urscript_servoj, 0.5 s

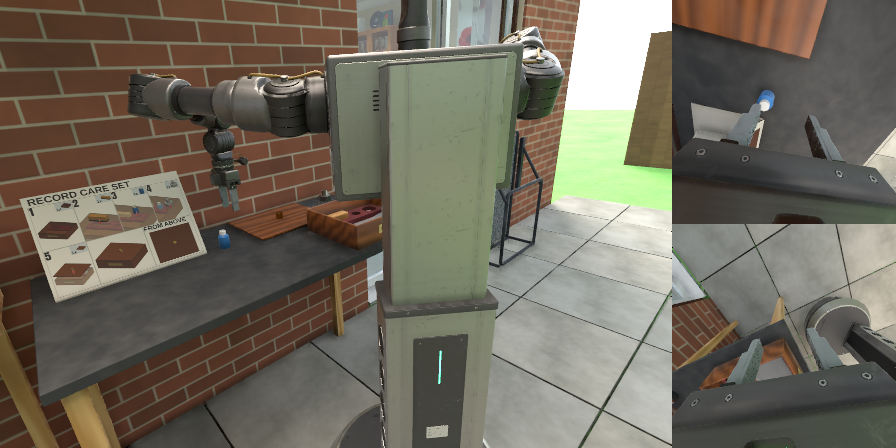R joints 109 28 -123 101 -64 12 -133, 537 -239 183, 0 0 -100, -91 -41 0, 62. L joints 110 69 -123 104 -74 4 72, 434 514 152, -1 -1 -100, -78 -63 1, 63. Torso joints 776. Base. Camera -737 198 491, 94 -2 -35, -5 -100 -7
servoj([1.9044, 0.4848, -2.1393, 1.7566, -1.1194, 0.2156, -2.3267]) # right
rq_move(111) # right
servoj([1.9156, 1.2009, -2.1498, 1.8069, -1.2967, 0.0699, 1.2571]) # left
rq_move(110) # left
set_torso([0.776])
set_base([0.000, 0.000, 0.0000])

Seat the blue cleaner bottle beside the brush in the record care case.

servoj([1.7596, 1.1977, -2.1708, 1.6077, -1.1426, 0.0522, 1.0533]) # left
set_base([0.000, 0.000, 0.0004])
